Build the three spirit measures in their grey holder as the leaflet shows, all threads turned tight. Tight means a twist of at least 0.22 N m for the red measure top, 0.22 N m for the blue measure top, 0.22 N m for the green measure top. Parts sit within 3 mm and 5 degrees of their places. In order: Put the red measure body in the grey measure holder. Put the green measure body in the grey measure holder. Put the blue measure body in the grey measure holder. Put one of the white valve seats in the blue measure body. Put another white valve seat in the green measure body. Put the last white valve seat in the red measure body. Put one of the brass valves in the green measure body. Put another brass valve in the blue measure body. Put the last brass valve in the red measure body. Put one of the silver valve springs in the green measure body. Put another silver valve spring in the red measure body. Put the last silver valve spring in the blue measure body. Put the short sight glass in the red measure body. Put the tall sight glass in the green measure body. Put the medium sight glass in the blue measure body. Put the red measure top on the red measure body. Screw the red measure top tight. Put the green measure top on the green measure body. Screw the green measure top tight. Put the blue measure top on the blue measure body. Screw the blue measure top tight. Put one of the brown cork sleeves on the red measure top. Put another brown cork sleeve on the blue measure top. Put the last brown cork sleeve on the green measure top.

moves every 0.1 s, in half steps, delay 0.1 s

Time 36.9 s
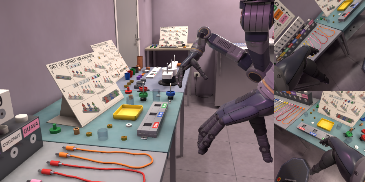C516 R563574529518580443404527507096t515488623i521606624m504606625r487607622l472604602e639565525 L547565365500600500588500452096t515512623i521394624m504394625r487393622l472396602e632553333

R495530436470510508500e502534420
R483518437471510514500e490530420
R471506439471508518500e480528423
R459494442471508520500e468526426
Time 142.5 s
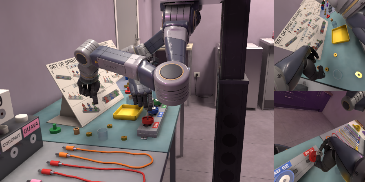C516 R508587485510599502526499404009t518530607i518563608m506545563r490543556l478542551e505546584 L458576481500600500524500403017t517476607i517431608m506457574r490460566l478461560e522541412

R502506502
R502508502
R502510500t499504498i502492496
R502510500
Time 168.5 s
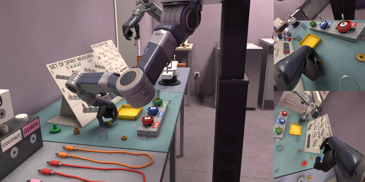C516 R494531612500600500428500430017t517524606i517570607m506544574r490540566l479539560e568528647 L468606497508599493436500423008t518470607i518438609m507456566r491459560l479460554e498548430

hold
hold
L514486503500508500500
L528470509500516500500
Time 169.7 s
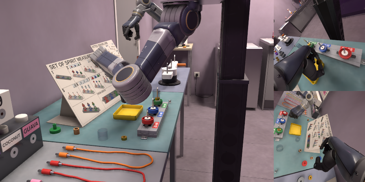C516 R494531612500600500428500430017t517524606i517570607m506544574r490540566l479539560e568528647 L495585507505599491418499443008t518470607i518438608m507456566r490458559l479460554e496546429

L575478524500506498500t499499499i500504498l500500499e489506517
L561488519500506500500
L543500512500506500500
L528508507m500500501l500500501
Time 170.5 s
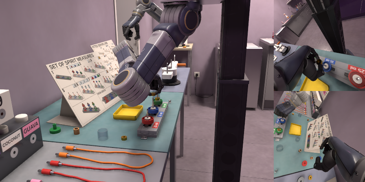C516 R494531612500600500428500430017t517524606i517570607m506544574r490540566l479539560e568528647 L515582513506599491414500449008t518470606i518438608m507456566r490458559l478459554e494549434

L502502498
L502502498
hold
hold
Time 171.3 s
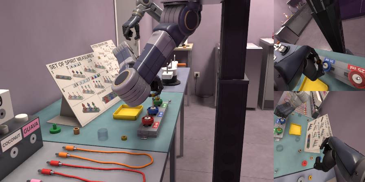C516 R494531612500600500428500430017t517524606i517570607m506544574r490540566l479539560e568528647 L515583513505599491414500449008t518470606i518438608m507456566r490458560l478459554e495549434

L502504498
L502506498
L502506498
L502504498
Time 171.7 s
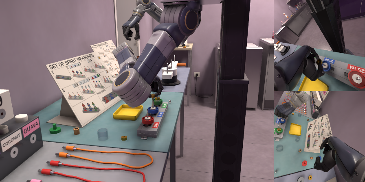C516 R494531612500600500428500430017t517524606i517570607m506544574r490540566l479539560e568528647 L515584513505599491414500449008t518470606i518438608m507456566r490458560l478459554e495549434

L500504498
L500506498
L502508498
L502510498
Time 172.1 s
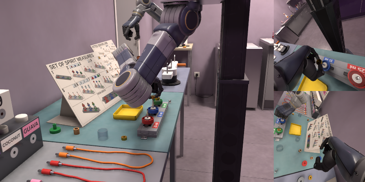C516 R494531612500600500428500430017t517524606i517570607m506544574r490540566l479539560e568528647 L515586513505599491414500449008t518470606i518438608m507456566r490458560l478459554e496550433

L502510500
L502510500
L502510498
L502510498
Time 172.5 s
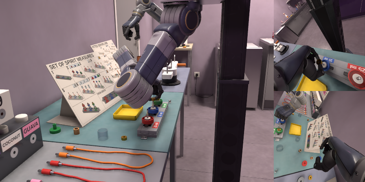C516 R494531612500600500428500430017t517524606i517570607m506544574r490540566l479539560e568528647 L515588513505599491414500449008t518470606i518438608m507456566r490458560l478459554e496550433

L502510498
L502510498
L502512498
L502512498
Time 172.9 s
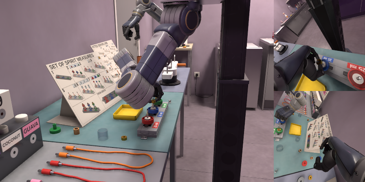C516 R494531612500600500428500430017t517524606i517570607m506544574r490540566l479539560e568528647 L515590513505599491414500449008t518470606i518438608m507456566r490458560l478459554e498551433

L502510498
L500510498
L500510500
L502510500
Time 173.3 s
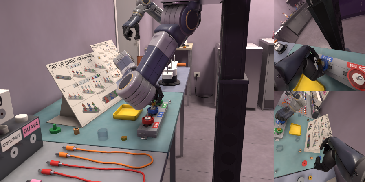C516 R494531612500600500428500430017t517524606i517570607m506544574r490540566l479539560e568528647 L515593513505599491414500449008t518470606i518438608m507456566r490458560l478459554e498551433

L502510498
L502510498
L502508498
hold
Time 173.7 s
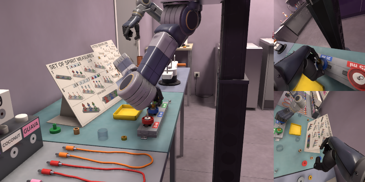C516 R494531612500600500428500430017t517524606i517570607m506544574r490540566l479539560e568528647 L515595513505599491414500449008t518470606i518438608m507456566r490458560l478459554e499552433

L502502498
Lt500499500i501503498
Lt500499500i500501500
Lt500501500i500499500
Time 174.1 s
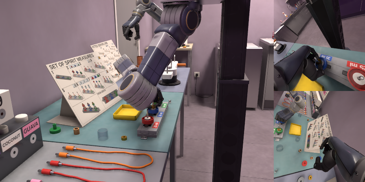C516 R494531612500600500428500430017t517524606i517570607m506544574r490540566l479539560e568528647 L515596513505599491414500449008t518470606i518438608m507456566r490458560l478459554e499552433

Lt500503500i500498500
Lt500504500i500497500
Lt499505501i499496500
Lt499502500i499495500m500500502r500501502l500500501
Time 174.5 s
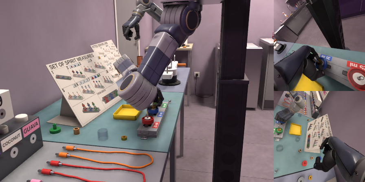C516 R494531612500600500428500430017t517524606i517570607m506544574r490540566l479539560e568528647 L515596513505599491414500449012t518473607i518435608m507456566r490458560l478459554e499552433

Lm500501505r500502503l500500502
Li500499499m500500506r500501505l500500503
Lm500500505l500500502
Lr500500502l500500502
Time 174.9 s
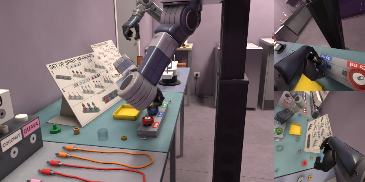C516 R494531612500600500428500430017t517524606i517570607m506544574r490540566l479539560e568528647 L515596513505599491414500449015t517475607i517431608m507456572r490460563l478460556e499552433

Lm500500502r500500502
hold
Ll501500501
hold
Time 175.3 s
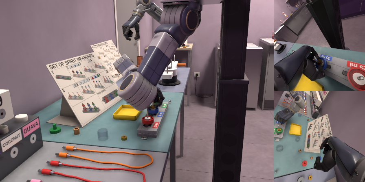C516 R494531612500600500428500430017t517524606i517570607m506544574r490540566l479539560e568528647 L515596513505599491414500449015t517475607i517432608m507456574r490460566l478460558e499552433

L500496500
L502482500l500501501
L502464498
L502452498
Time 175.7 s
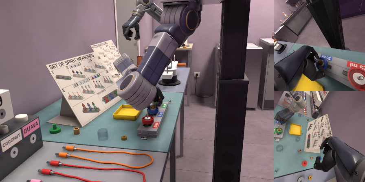C516 R494531612500600500428500430017t517524606i517570607m506544574r490540566l479539560e568528647 L515593513506599491414500449015t517475607i517432608m507456574r490460566l478460559e498551433

L502448496t500502500i500498500l501501501
L495454490
L489464479500496500500
L480476459500494500500
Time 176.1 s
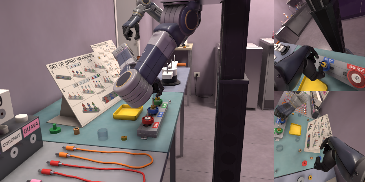C516 R494531612500600500428500430017t517524606i517570607m506544574r490540566l479539560e568528647 L514583512505599491414500449018t517476607i517430608m507456574r490460566l479461560e496549432

L471486443500492500500
L463498434500490500500
L454512430500488500500e551476449
L450528430500486500500e554480455
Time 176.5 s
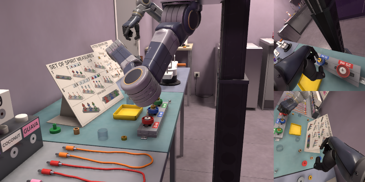C516 R494531612500600500428500430017t517524606i517570607m506544574r490540566l479539560e568528647 L507581499506599492418500443018t517476607i517430608m507456574r490460566l479461560e507544420

L448538433498484500500e550488465
L450544432498480500500e549492475
L450544430498476502500
L452544430500472502500
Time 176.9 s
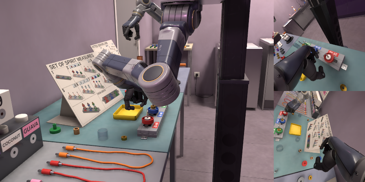C516 R494531612500600500428500430017t517524606i517570607m506544574r490540566l479539560e568528647 L495589484507599492427500432018t517476607i517430608m507456574r490460566l479461560e519542414

L459544436500470500500
L467542446500472500500
L474538457498476502500
L483532475498482502500
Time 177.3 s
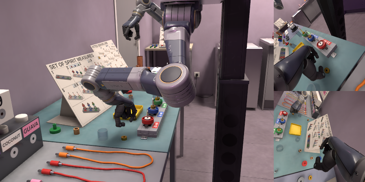C516 R494531611500600500428500430017t517524606i517570607m506544574r490540566l479539560e568528647 L487598472509599494442501419018t517476607i517430608m507456574r490460566l479461560e526543413

L493526488500488500500
L500516496500494500500
L502508498
L502504500
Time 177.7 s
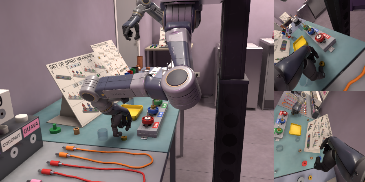C516 R494531611500600500428500430017t517524606i517570607m506544574r490540566l479539560e568528647 L484604469509599495450500413018t517476607i517430608m507456574r490460566l479461560e529545413

hold
L502500500
hold
hold
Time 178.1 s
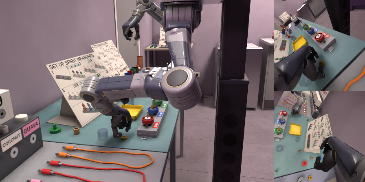C516 R494531611500600500428500430017t517524606i517570607m506544574r490540566l479539560e568528647 L484605469509599495450500413018t517476607i517430608m507456574r490460566l479461560e529545414

L502500500
L502504500
L500508498
L500508498
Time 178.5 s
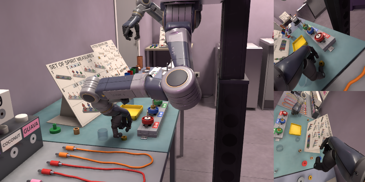C516 R494531611500600500428500430017t517524606i517570607m506544574r490540566l479539560e568528647 L484605469509599495450500413018t517476607i517430608m507456574r490460566l479461560e529545414

L502508500
L502510500
L502510498
L502508498
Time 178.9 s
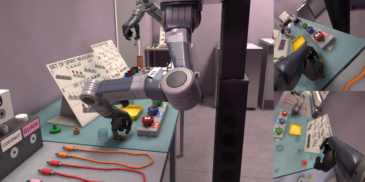C516 R494531611500600500428500430017t517524606i517570607m506544574r490540566l479539560e568528647 L484607469509599495450500413018t517476607i517430608m507456574r490460566l479461560e529546414

L500508500e498498498
L500510500e498498498
L502508498
L502506500
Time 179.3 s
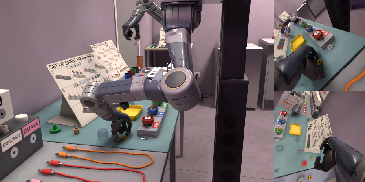C516 R494531611500600500428500430017t517524606i517570607m506544574r490540566l479539560e568528647 L484610469509599495450500413018t517476607i517430608m507456574r490460566l479461560e528546414

L502504500
L502504500
hold
L502506500
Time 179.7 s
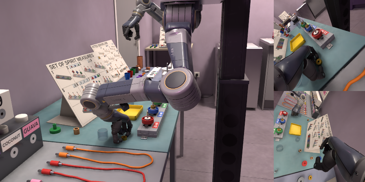C516 R494531611500600500428500430017t517524606i517570607m506544574r490540566l479539560e568528647 L484610469509599495450500413018t517476606i517430607m507456574r490460566l479461560e528546415

hold
L502500500
hold
hold
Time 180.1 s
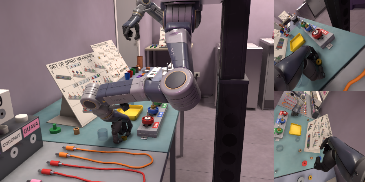C516 R494531611500600500428500430017t517524606i517570607m506544574r490540566l479539560e568528647 L484610469509599494450500413018t517476606i517430607m507456574r490460566l479461560e528546415

L502500498t500499500
hold
hold
hold
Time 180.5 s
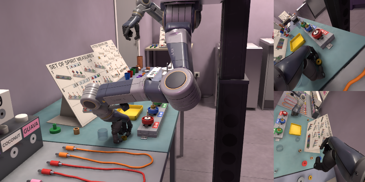C516 R494531611500600500428500430017t517524606i517570607m506544574r490540566l479539560e568528647 L484610469509599495450500413018t517476606i517430607m507456574r490460566l479461560e528546415

Lt500496500i500504500
Li500505500
hold
Lt501497500i501505500
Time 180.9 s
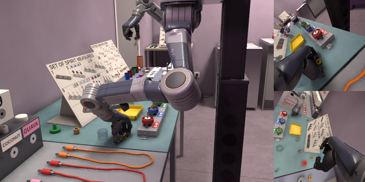C516 R494531611500600500428500430017t517524606i517570607m506544574r490540566l479539560e568528647 L484610468509599495450500413013t517473606i517433607m507456574r490460566l479461560e528546415

Li501505500
hold
Lt500502500i499500500
Lt500499499i500502499m500500499r500500499l500500499
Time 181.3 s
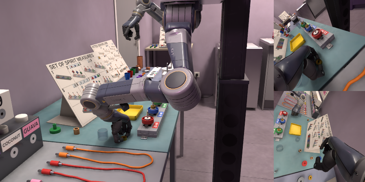C516 R494531611500600500428500430017t517524606i517570607m506544574r490540566l479539560e568528647 L484610469509599495450500413009t518471606i518437608m507456574r490460566l479461560e528546415

Lt500496498i501504498m500500497r500500497l500500497
Lt500495498i501505497l501500497
L502498500m500500497r500500497
L502494500t500495499i501507498m500500497r500500497l501499497
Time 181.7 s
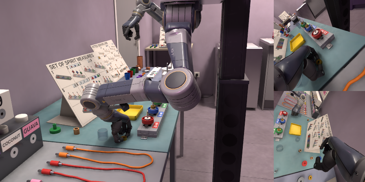C516 R494531611500600500428500430017t517524606i517570607m506544574r490540566l479539560e568528647 L484610468509599495450500413008t518470606i518438607m507456572r490460564l479461557e528546415

L502490500m500500497
L502486500m500500497r500500497
L502484500t500495498i501507497m500500497r500500497l500500498
L502482500
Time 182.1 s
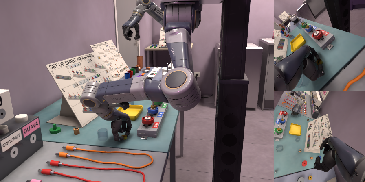C516 R494531611500600500428500430017t517524606i517570607m506544574r490540566l479539560e568528647 L484609469509599495450500413007t518470607i518438608m507456568r490460561l479460555e529546414

L502482498m500500497r500499497l500500498
L502488498
Lm500500497l500499499
hold
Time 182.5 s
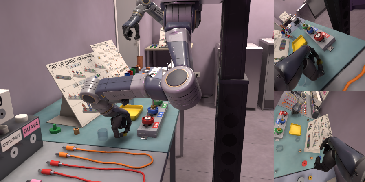C516 R494531611500600500428500430017t517524606i517570607m506544574r490540566l479539560e568528647 L484605468509599495450500413007t518470607i518438608m507456565r490459558l479460552e529545414

Lm500499498r500499499l500499499
L502496502
L506482506500506500500
L513466511500512500500r499499499l500499499
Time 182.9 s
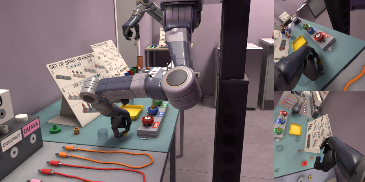C516 R494531611500600500428500430017t517524606i517570607m506544574r490540566l479539560e568528647 L484605469509599495450500413008t518470607i518438608m507455563r490458557l478459551e529545414

L521450521500516500500
L530440531500516500500
L540438534500512500500
L546440536500508500500e498486492
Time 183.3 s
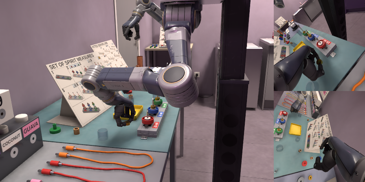C516 R494531611500600500428500430017t517524606i517570607m506544574r490540566l479539560e568528647 L488595473508599494441500419008t518470607i518438608m507455562r490458556l478458551e526543412

L554448537502506500500e502490494
L560460537502506500500
L556474533500510500500
L547486528500512498500
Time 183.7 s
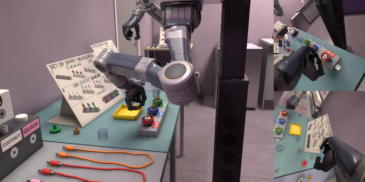C516 R494531611500600500428500430017t517524606i517570607m506544574r490540566l479539560e568528647 L501583482507600493436500423008t518470607i518438608m507455562r489458556l478458551e527541411

L533502518500510498500
L518512509500508500500
L510514503
L504512500502502500500
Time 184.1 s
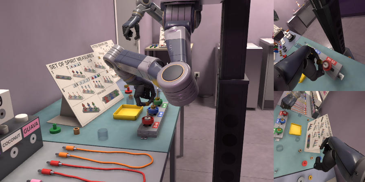C516 R494531612500600500428500430017t517524606i517570607m506544574r490540566l479539560e568528647 L507583486507599492431499428008t518470607i518438608m507455562r489458556l478458551e526542412

L502508498
L502504498
L502502500
L502502500
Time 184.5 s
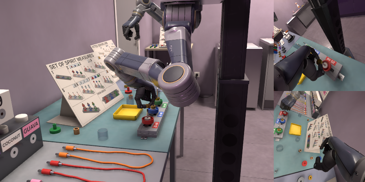C516 R494531611500600500428500430017t517524606i517570607m506544574r490540566l479539560e568528647 L508585486507600493430500429008t518470607i518438608m507455562r489458556l478458551e527542412

hold
hold
hold
L502500498
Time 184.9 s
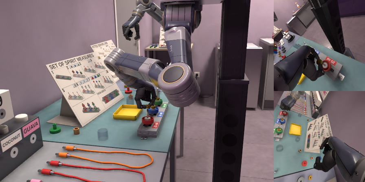C516 R494531611500600500428500430017t517524606i517570607m506544574r490540566l479539560e568528647 L508586486507599493430500429008t518470607i518438608m507455562r489458556l478458551e527543412

L502500496
L502502494
L502504496
L500504498
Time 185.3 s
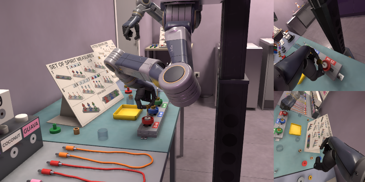C516 R494531612500600500428500430017t517524606i517570607m506544574r490540566l479539560e568528647 L508586485507599493430500429008t518470607i518438608m507455562r489458556l478458551e527542412

L500504500
L502504500
L502504500
L502506500
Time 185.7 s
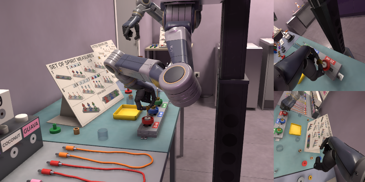C516 R494531611500600500428500430017t517524606i517570607m506544574r490540566l479539560e568528647 L507587485507599493430500429008t518470607i518438608m507455562r489458556l478458551e528543412

L502510500
L502510498
L502510498
L502510500
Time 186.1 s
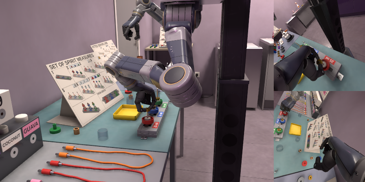C516 R494531611500600500428500430017t517524606i517570607m506544574r490540566l479539560e568528647 L507589485507599493430500429008t518470607i518438608m507455562r489458556l478458551e528543412

L502512500
L502512498
L502510498
L502510500
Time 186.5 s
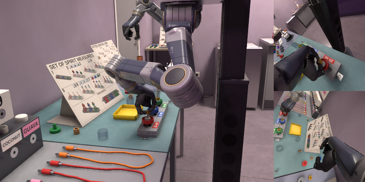C516 R494531612500600500428500430017t517524606i517570607m506544574r490540566l479539560e568528647 L508592485507599493430500429008t518470607i518438608m507455562r489458556l478458551e529544413

L502510500
L502510498
L502510498
L502510500
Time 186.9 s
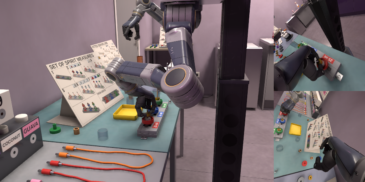C516 R494531611500600500428500430017t517524606i517570607m506544574r490540566l479539560e568528647 L508594485507599493430500429008t518470607i518438608m507455562r489458556l478458551e529544413

L502506500
L502504500
hold
L500502498t499497499i501505497
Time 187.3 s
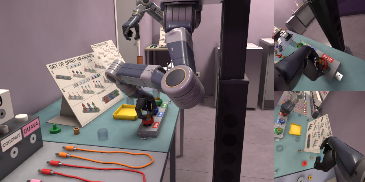C516 R494531611500600500428500430017t517524606i517570607m506544574r490540566l479539560e568528647 L508596485507599493430500429008t518470607i518438608m507455562r489458556l478458551e529544413

Lt500499499i500502499
L502500500t500501500i500499500
Lt500503500i500498500
Lt500505502i500497500
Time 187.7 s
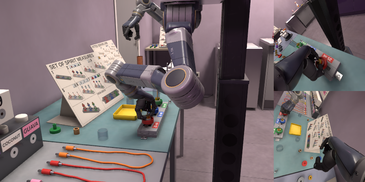C516 R494531611500600500428500430017t517524606i517570607m506544574r490540566l479539560e568528647 L508596485507599493430500429009t518470607i518437608m507455562r489458556l478458551e529545413

Lt499505501i499495500m500500501
Lt499503499m500501505r500502503l500501501
Li499497499m500502507r500502506l501502505
Li500499499m500502508r500501505l501503505
